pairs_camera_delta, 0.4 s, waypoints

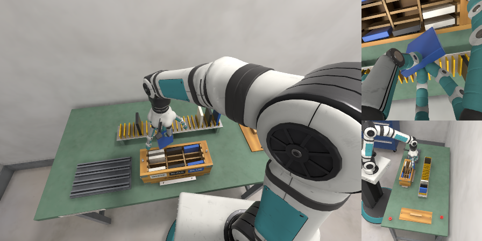R -71 47 686, -1 62 79, -57 -65 51, 11, tips 0 -13 147, 89 -29 145, 8 12 146, -8 12 146, -89 -29 145. Base. Camera 826, 0 -62 -79

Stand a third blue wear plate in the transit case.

position x=+129 y=+24 z=-10 rotation rx=-0.4 ry=+16.5 rz=+19.9 grip=-11 thumb thumb_x=+0 thumb_y=+15 thumb_z=-9 index index_x=+0 index_y=+0 index_z=+0 middle middle_x=-4 middle_y=-14 middle_z=-7 ring ring_x=+4 ring_y=-11 ring_z=-6 little little_x=+0 little_y=+0 little_z=+0 | base forward=+0 left=+0 turn_left=+0.0
